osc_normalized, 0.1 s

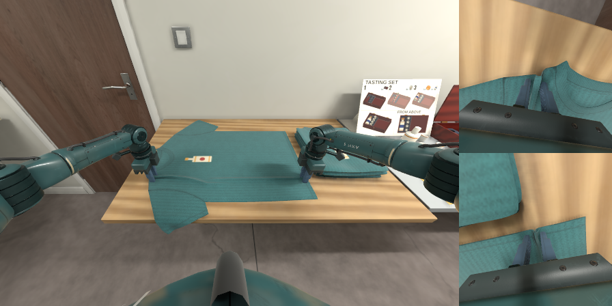R 569 -307 15, -1 0 -100, -100 0 1, 20. L 571 317 14, 0 -1 -100, 100 1 0, 20. Base. Head 0 40. Camera 113 0 527, 77 0 -64, 0 -100 0

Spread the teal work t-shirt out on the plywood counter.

[0.000, 0.000, 0.000, 0.000, 0.000, 0.000, 0.72, 0.000, 0.000, 0.000, 0.000, 0.000, 0.000, 0.73, 0.000, 0.000, 0.000, 0.000, 0.000]
